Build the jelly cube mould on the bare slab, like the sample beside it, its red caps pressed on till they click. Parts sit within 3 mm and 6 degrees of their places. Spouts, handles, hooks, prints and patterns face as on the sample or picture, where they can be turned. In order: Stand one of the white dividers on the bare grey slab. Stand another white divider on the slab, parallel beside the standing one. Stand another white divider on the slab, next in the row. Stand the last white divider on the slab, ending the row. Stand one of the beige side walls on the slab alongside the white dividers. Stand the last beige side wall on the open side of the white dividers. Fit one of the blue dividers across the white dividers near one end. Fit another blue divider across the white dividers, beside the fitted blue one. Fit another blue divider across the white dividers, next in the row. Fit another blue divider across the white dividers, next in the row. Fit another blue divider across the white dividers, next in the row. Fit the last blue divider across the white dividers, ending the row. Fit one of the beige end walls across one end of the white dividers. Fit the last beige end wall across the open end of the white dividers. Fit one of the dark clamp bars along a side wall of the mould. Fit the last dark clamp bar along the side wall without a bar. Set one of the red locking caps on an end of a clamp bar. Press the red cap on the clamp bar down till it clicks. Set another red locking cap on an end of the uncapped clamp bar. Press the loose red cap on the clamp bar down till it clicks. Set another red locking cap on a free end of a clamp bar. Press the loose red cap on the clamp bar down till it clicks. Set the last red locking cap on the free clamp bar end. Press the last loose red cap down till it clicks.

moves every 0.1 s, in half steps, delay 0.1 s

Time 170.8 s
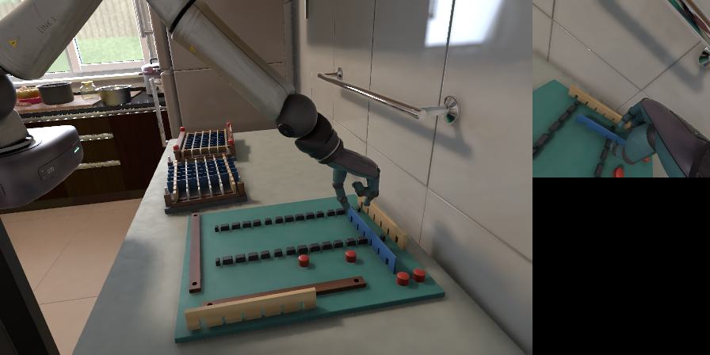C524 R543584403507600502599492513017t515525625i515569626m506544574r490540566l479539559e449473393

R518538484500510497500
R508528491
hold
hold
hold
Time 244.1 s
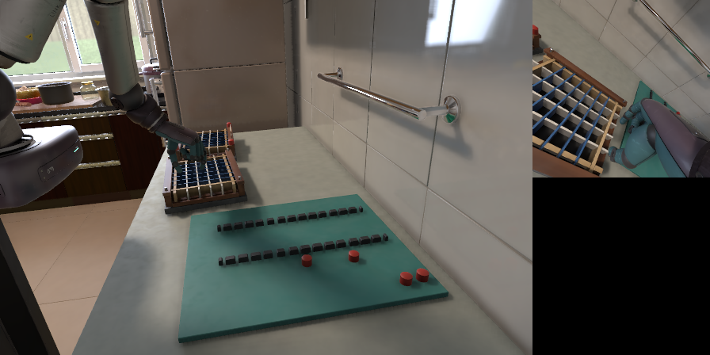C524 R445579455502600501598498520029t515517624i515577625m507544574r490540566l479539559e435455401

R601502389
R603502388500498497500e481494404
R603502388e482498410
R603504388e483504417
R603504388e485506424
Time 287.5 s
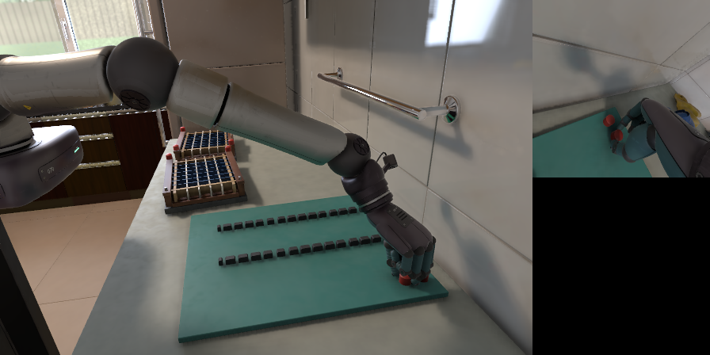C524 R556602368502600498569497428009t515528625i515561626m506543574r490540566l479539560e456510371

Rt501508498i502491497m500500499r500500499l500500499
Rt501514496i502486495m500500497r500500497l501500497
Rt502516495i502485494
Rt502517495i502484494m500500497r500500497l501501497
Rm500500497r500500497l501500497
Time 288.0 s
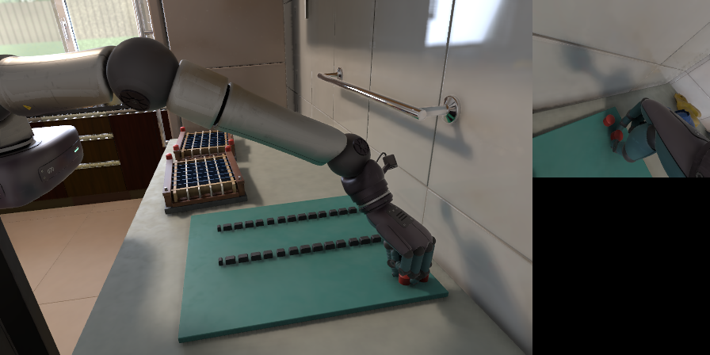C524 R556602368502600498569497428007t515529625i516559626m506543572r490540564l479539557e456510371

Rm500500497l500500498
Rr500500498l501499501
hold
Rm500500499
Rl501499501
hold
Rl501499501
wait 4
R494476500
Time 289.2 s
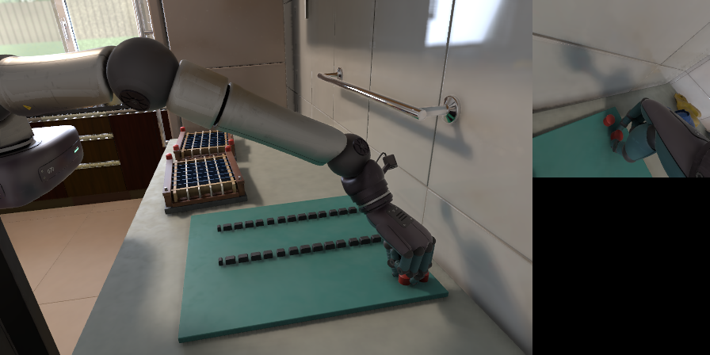C524 R556602368502600498569497428007t515529624i516559626m506544568r490540561l480538557e456511371

R487454504
R461432518
R428424534
R398424548
R379430559
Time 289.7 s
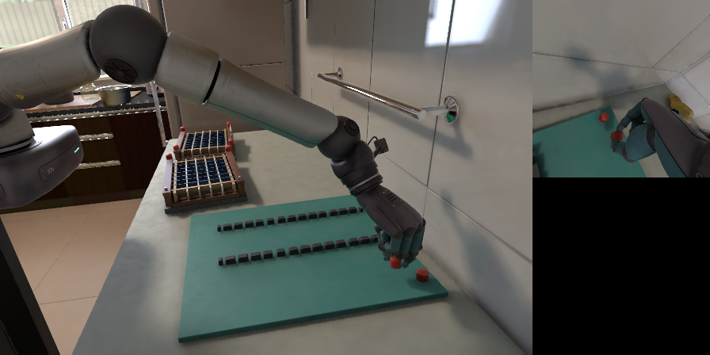C524 R551593371503600498569496428007t515529625i516559626m506544568r490540561l480538557e454501369

R369438563e453382485
R365448567
R364460572
R364474580
R364486583
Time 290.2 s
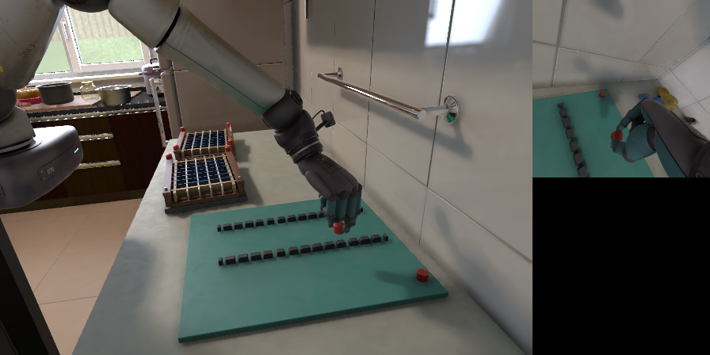C524 R527582384503600497569496428007t515529625i516559626m506544568r490540561l480538557e446478366

R364494586
R366498587
R366498587e488464533
R366500587
R366500587
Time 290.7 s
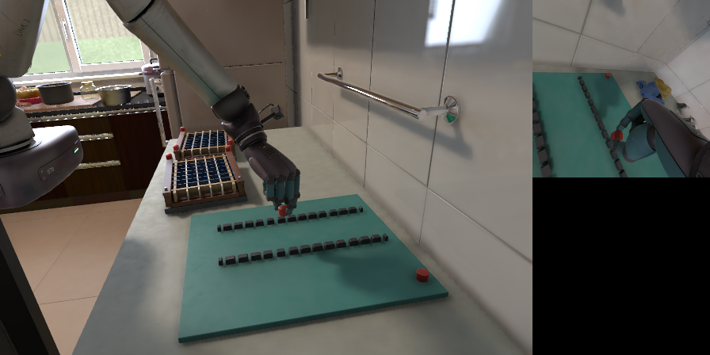C524 R501581400503600497569496428007t515529625i516559626m506544568r490540561l480538557e441467372

R367500586
R366500587
R367498586
R366500584e509498562
R366500584e512504568
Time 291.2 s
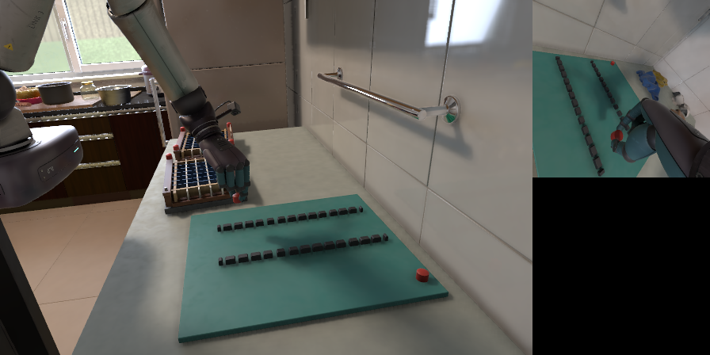C524 R476581417503600497569496428007t515529625i516559626m506544568r490540561l480538557e440462381

R367500583e515512573
R368500584
R370500583
R375500580
R384498574
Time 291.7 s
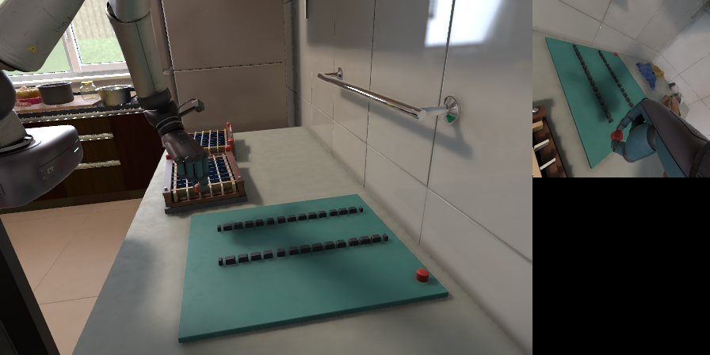C524 R451581434503600497569496428007t515529625i516559626m506544568r490540561l480538557e443464396

R395498565
R405500558
R419502549
R429506542
R447512532
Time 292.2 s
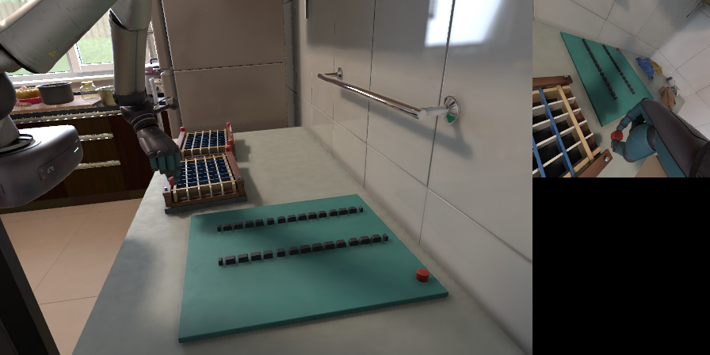C524 R433582446503600497569496428007t515529625i516559626m506544568r490540561l480538557e443468413

R462518522
R478516512
Re506516511
hold
hold
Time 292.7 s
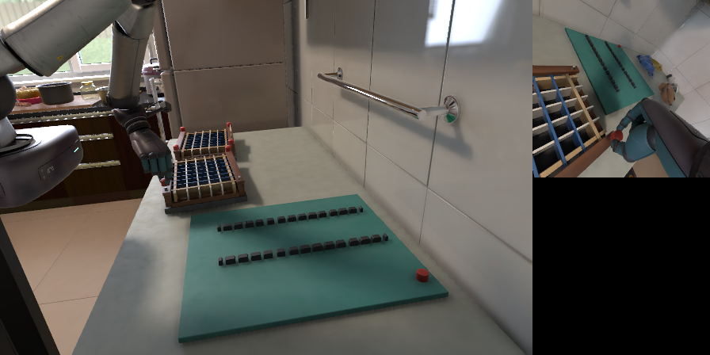C524 R427584450503600497569496428007t515529625i516559626m506544568r490540561l480538557e443472421

hold
hold
hold
hold
R500500497
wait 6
R499500496
R498504493
R498510493
R497514494
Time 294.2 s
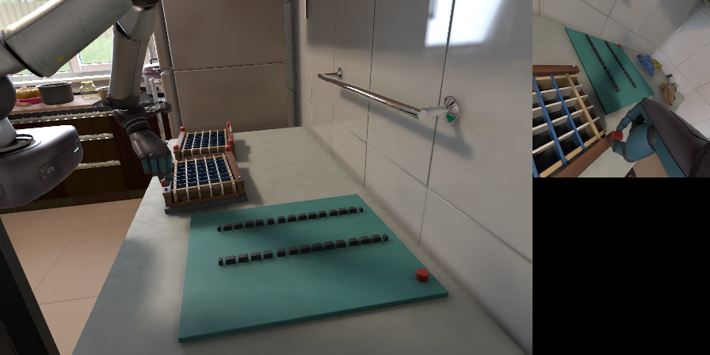C524 R427585450502600497569496428007t515529625i516559626m506544568r490540561l480538557e444473421

R499514496
R499514499
R499498499
hold
hold
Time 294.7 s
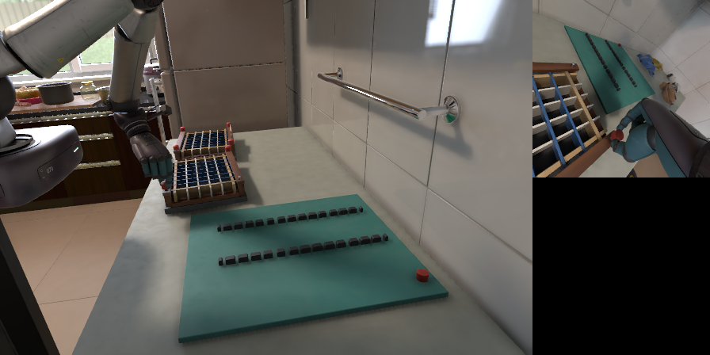C524 R427586449503600497569496428007t515530624i516559626m506544568r490540561l480538557e444474422

hold
hold
hold
R499492499
R499488499
R499486499
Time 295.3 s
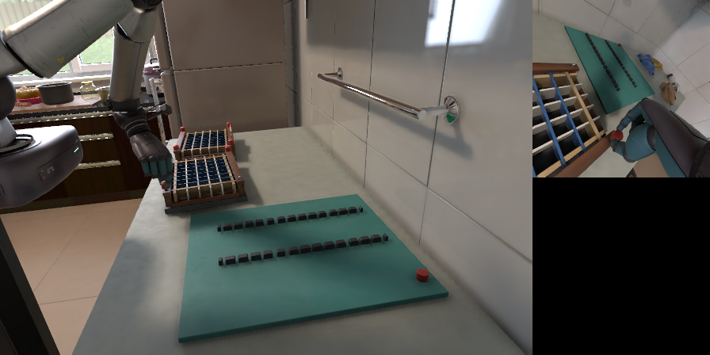C524 R427586449502600497569496428007t515530624i516559626m506544568r490540561l480538557e444473421

hold
hold
R499498496
hold
hold
hold
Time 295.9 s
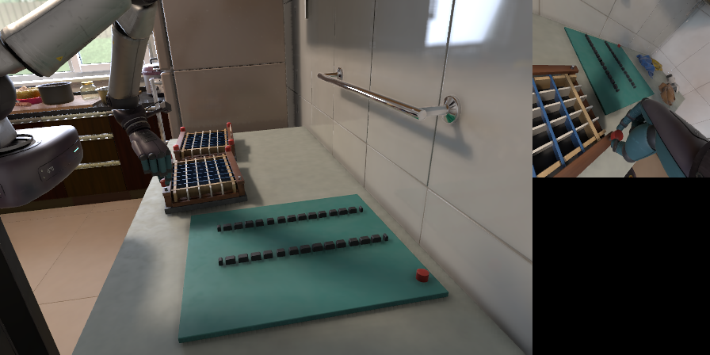C524 R427584449502600497569496428007t515530624i516559626m506544568r490540561l480538557e444472421

hold
R499502499
R499506499
R499510499503500500500
R499514499
R499514499
R499514499
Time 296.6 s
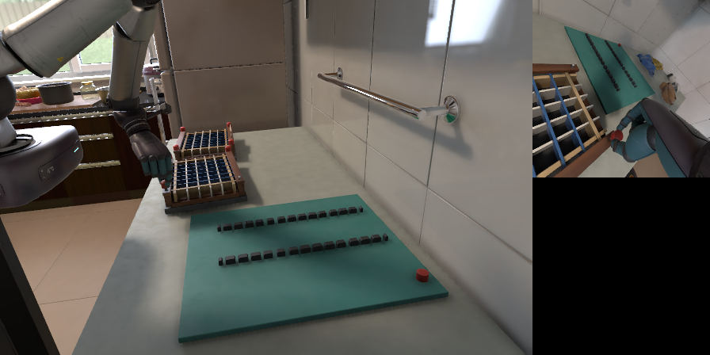C524 R427586449502600498569497428007t515530624i516559626m506544568r490540561l480538557e444473421

R499498499
hold
hold
hold
hold
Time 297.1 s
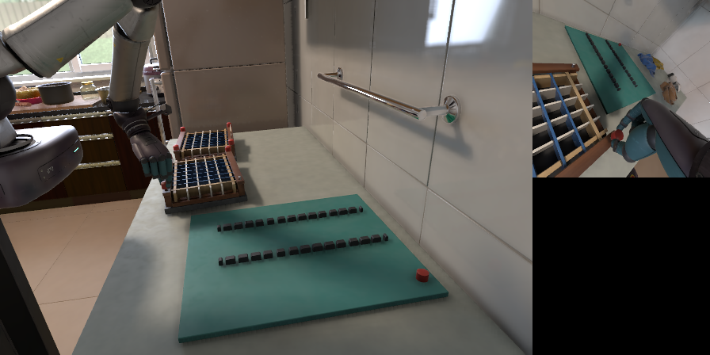C524 R427586449502600498569497428007t515530624i516559626m506544568r490540561l480538557e444473421

hold
R499494499
R497488497
hold
R497490497
hold
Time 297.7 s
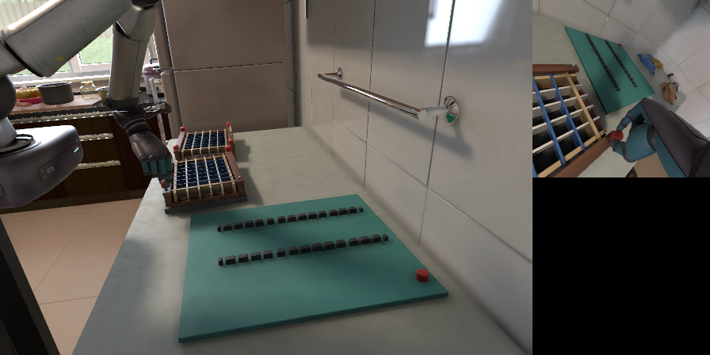C524 R427585449502600498569497428007t515530624i516559626m506544568r490540561l480538557e444472421

hold
hold
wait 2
R499502499499500499500
R500506500
R500510500
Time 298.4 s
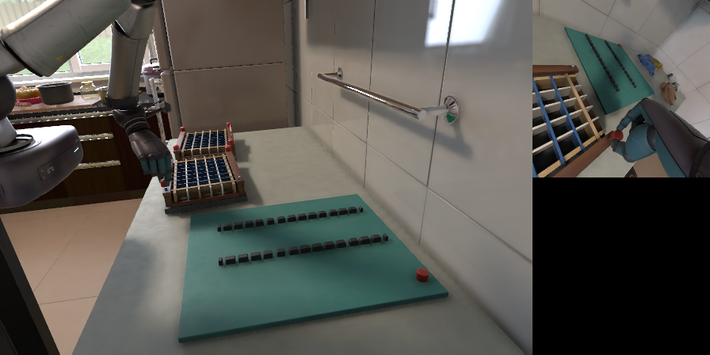C524 R427585449503600498569497428007t515530624i516559626m506544568r490540561l480538557e444472421

R500514500499500499500
R499514499
R499516499
R499516496
hold
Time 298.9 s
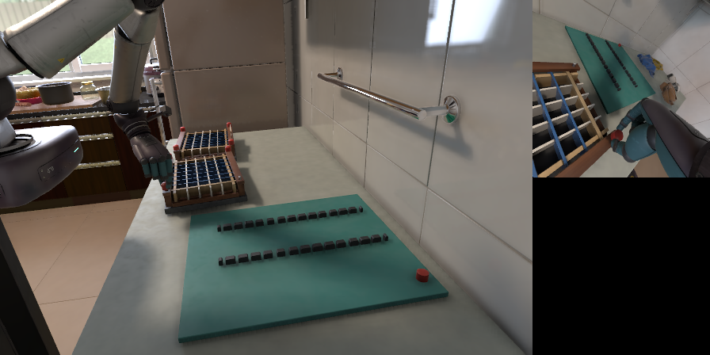C524 R427587449503600497569496428007t515530624i516559626m506544568r490540561l480538557e444474423

hold
R499498499
R500498497
hold
hold
hold
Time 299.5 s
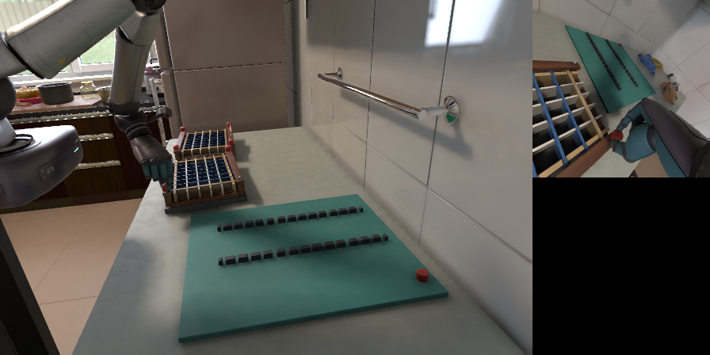C524 R427588449503600497569496428007t516529624i516559626m506544568r490540561l480538557e444475423

hold
R499494496
R499486496
R499480496
R500478497
R500482497
hold
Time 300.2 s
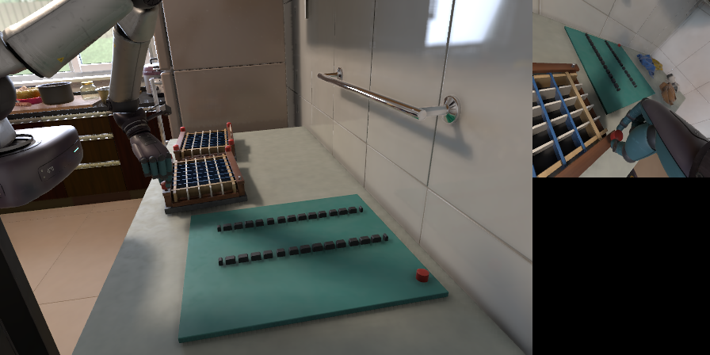C524 R427586449503600497569496428007t516529625i516559626m506544568r490540561l480538557e444473422

hold
hold
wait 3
R497502497
R496506499501500501500
R496510499
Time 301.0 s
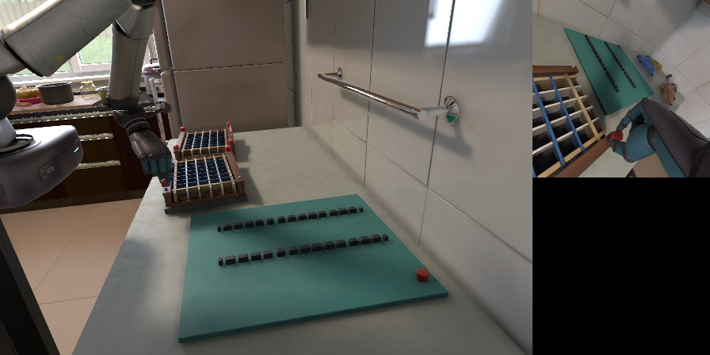C524 R427585449503600497569496428007t516529625i516559626m506544568r490540561l480538557e443472421

R496514499
R499514499
R499514499
R499514499
R497512497
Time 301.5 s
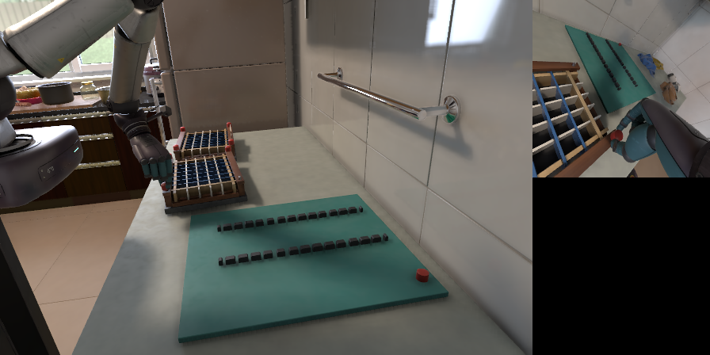C524 R427587449503600498569497428007t516529625i516559626m506544568r490540561l480538557e444474422

hold
R499498499
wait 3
R499500496
hold
hold
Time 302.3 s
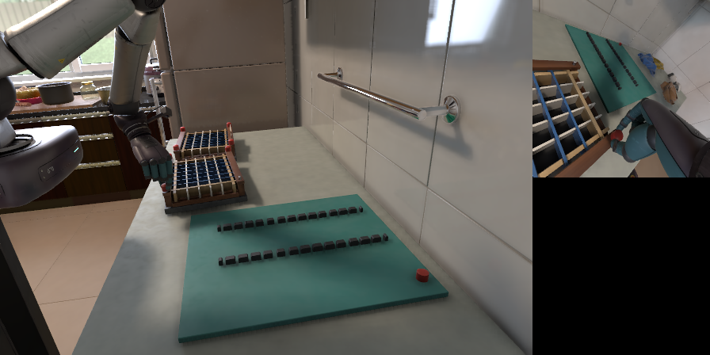C524 R427588449503600498569497428007t516529625i516559626m506544568r490540561l480538557e444474423

R499494496
R499488496
R497482497
R497478497
R499482499
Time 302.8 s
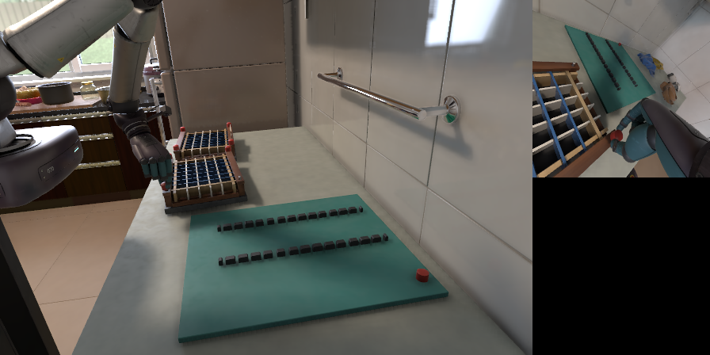C524 R427587449502600498569497428007t516529625i516559626m506544568r490540561l480538557e444473422

hold
hold
R499496499
hold
hold
hold
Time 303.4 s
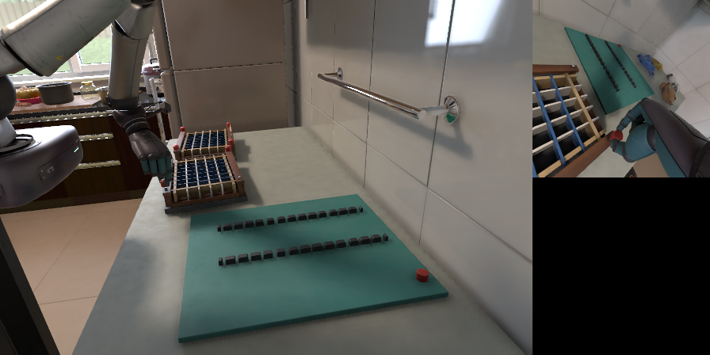C524 R427585449503600498569497428007t516529625i516559626m506544568r490540561l480538557e443472421

hold
R500502497501500499500
R500506497
R499510496
R499514496
R499514499
R499516499
